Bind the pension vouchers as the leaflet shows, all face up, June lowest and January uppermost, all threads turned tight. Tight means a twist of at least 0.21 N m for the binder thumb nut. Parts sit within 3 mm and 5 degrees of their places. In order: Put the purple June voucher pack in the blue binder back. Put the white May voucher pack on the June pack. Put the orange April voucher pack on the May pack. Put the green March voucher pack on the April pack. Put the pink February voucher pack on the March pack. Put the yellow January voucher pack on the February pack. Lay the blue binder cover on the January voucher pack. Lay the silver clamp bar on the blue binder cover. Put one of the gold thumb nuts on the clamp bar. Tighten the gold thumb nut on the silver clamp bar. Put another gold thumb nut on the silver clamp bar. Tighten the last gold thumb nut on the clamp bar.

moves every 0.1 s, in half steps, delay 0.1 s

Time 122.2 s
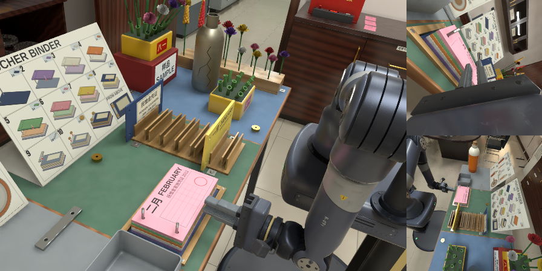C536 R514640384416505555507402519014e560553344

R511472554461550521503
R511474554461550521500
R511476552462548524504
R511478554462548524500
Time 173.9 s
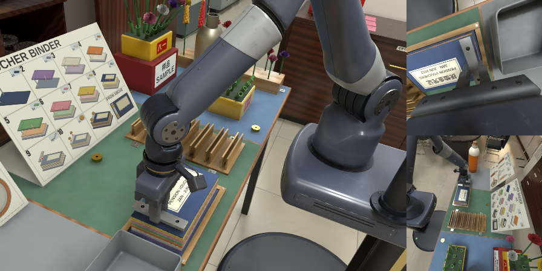C536 R488641371499600500460500408021e540518394

R499500502
R501504503
R501506503
R499508502
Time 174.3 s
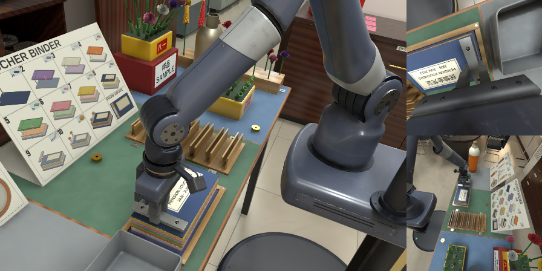C536 R488642371499600500460500408021e539519394

R499508502
R499508502
R501508503
R501510503
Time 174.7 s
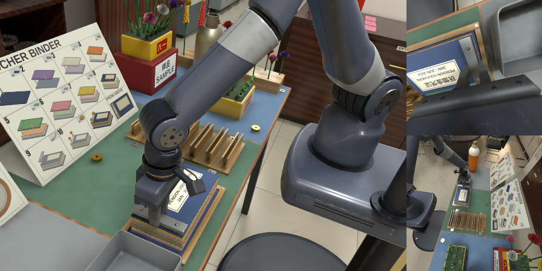C536 R488644371499600500460500408021e538520394

R502498501500500500500
R501498503
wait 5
R500500504502500501500
hold
R499500504
R499502502
hold
hold
